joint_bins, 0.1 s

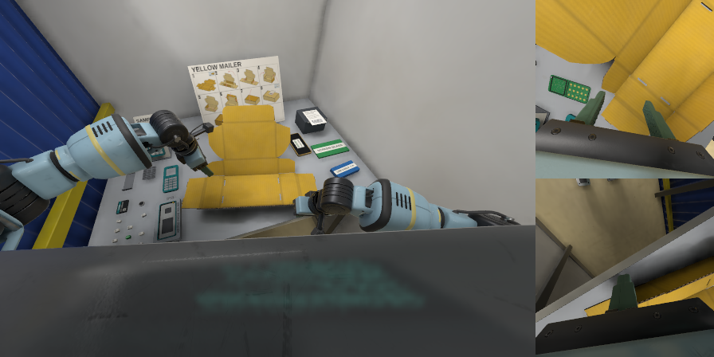R joints 48 44 -70 123 43 -74 73, 353 -126 879, 25 26 -93, -3 97 26, 0. L joints 78 41 -81 95 -112 72 -11, 522 197 956, 26 -14 -96, -88 -45 -17, 67. Torso joints 519. Base. Camera 83 -4 1436, 61 -3 -79, -5 -100 0

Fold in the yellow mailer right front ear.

128 128 128 128 128 128 128 0 129 126 124 130 124 126 112 155 128 128 128 128
